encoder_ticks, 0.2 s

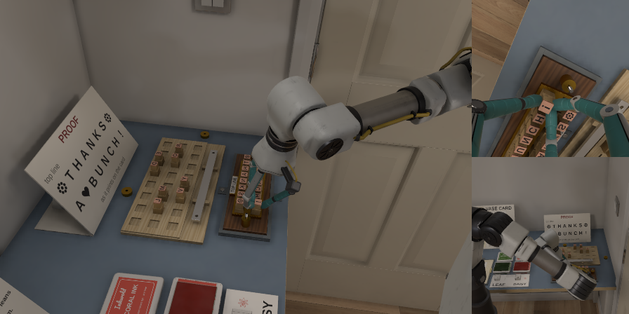R joints 2 60 -42 134 29 -84 38, 380 -296 58, 22 -7 -97, 92 36 18, 9, tips 0 -19 199, 6 4 199, -5 5 199. Torso joints 487. Base. Camera 138 265 691, 36 -68 -64, -86 -50 5
2075,2731,1573,3577,2383,1088,2478,9,0,-19,199,6,4,199,-5,5,199,487,0,0,2048

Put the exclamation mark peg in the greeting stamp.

2108,2725,1586,3552,2471,1070,2454,0,0,-7,196,1,-3,197,1,-5,196,487,0,0,2048
